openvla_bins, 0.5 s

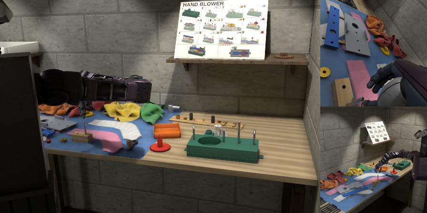R -342 37 1461, 4 96 29, -29 -27 92, 20, tips 13 23 105, 20 56 105, 5 56 105, -8 33 56, -18 33 50. Base. Camera 579, -4 -96 -29

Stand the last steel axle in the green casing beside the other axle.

130 150 134 129 127 130 63 128 128 128 128 128 128 128 128 128 128 128 128 128 128 128 128 128 128
